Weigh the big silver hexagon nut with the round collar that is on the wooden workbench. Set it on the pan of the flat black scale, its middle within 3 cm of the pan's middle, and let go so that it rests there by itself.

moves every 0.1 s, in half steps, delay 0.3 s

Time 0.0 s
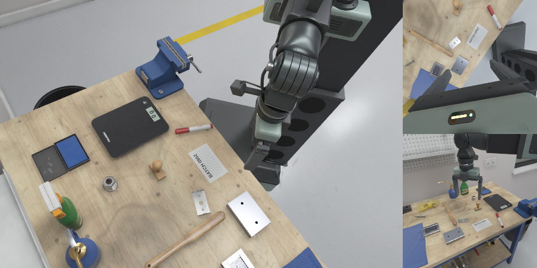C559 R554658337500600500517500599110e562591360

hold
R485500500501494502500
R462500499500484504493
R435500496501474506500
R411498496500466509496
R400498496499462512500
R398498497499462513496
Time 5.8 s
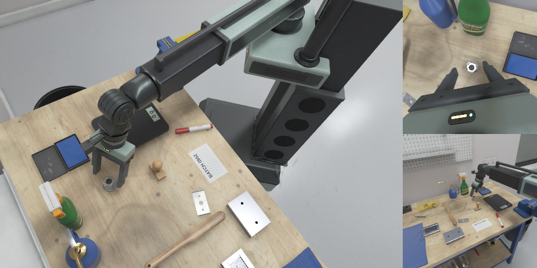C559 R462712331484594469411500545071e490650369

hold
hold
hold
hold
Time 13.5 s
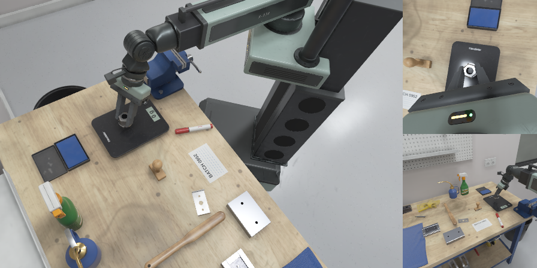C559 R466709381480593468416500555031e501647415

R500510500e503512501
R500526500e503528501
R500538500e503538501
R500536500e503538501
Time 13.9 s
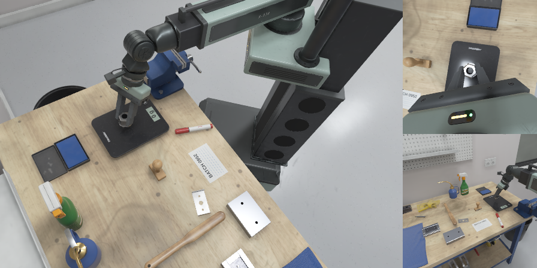C559 R466710381480593469416500555031e501648415

R500524500e503526501
Re502512499
hold
R500500500
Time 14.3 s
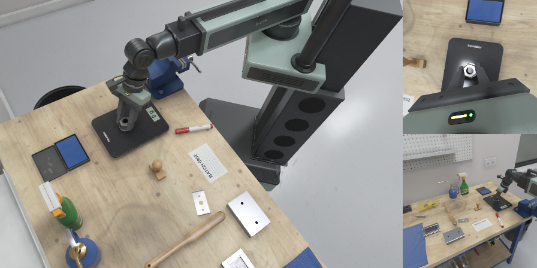C559 R466718380480593469416500555031e501655415

R500500500
hold
R500502500500502500540
R500502500500502500540
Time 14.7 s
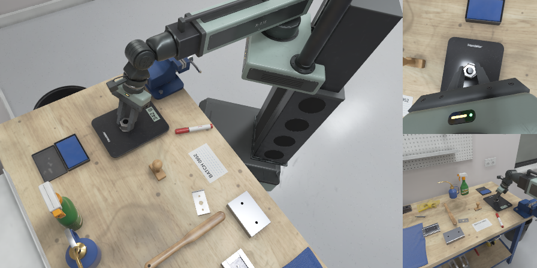C559 R466718381480593469416500555031e501655415

R500502500500500500540
R500502500500500500540
R499500498500500500533
hold
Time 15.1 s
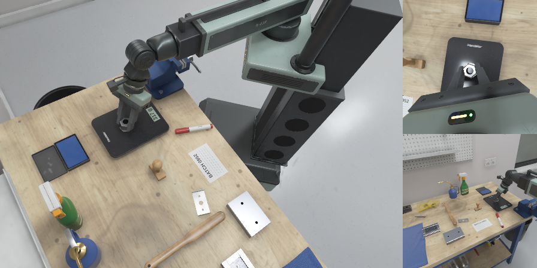C559 R466718381479593469417500555039e501656415

hold
hold
hold
hold
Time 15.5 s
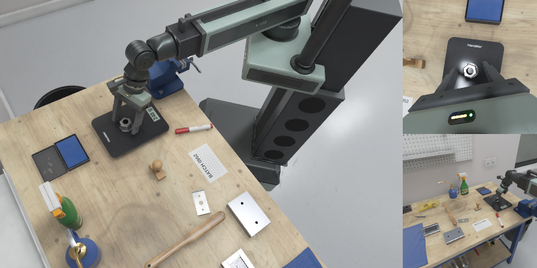C559 R466718380479593469417500555072e501656415

R500496500
R500486500e498488501
R500472500e498472501
R501458502e502462504
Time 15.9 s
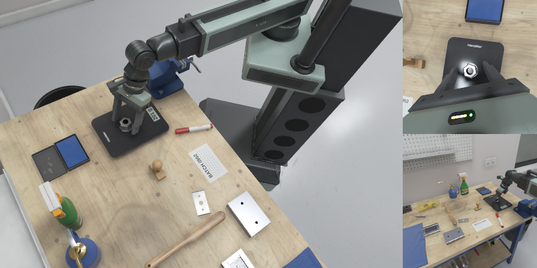C559 R466717380479593469417500555072e501655415

R501446502e503456507
R500442500e506456508
R500446500e502456504
R500446500e501458502
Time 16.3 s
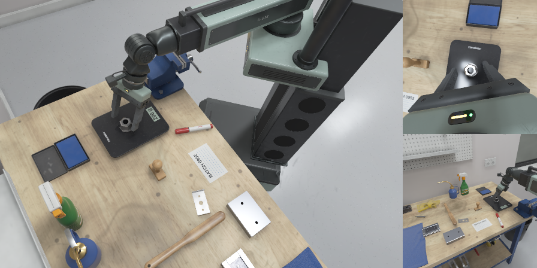C559 R466709381479592468417500555072e502648415

R500448500e501458502
R500448500e500458500
R499454498e497458497
R500468500e495464494
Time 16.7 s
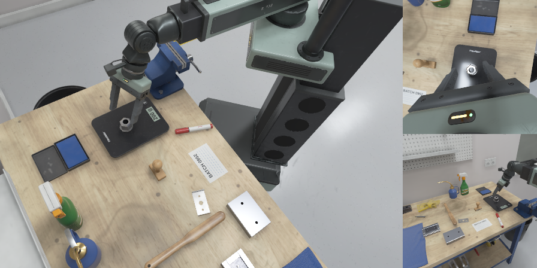C559 R466700381478592467417500555072e502640416

hold
hold
hold
hold
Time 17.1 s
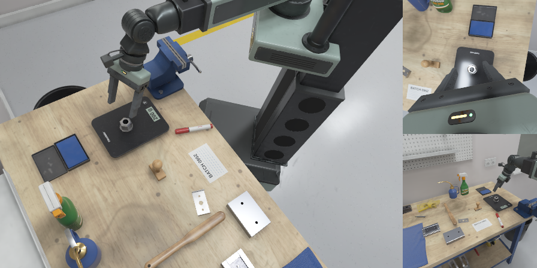C559 R466692381479593469417500555072e501630415

hold
hold
hold
hold
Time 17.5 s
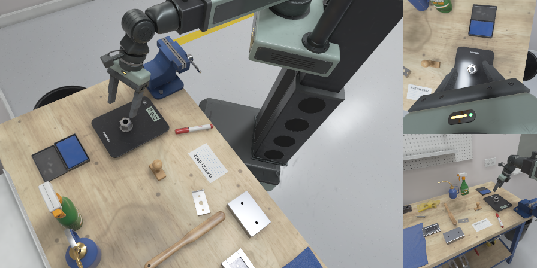C559 R466693381479593469417500555072e501631415

hold
hold
hold
hold
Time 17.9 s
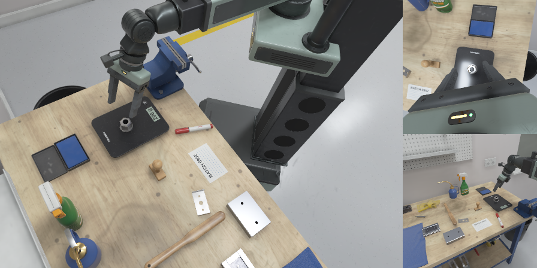C559 R466693381479593469417500555072e501631415

hold
hold
hold
hold
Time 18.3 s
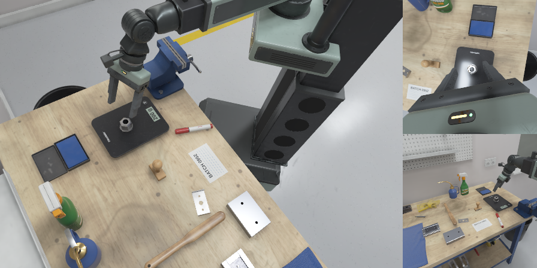C559 R466693381479593469417500555072e501631415

done
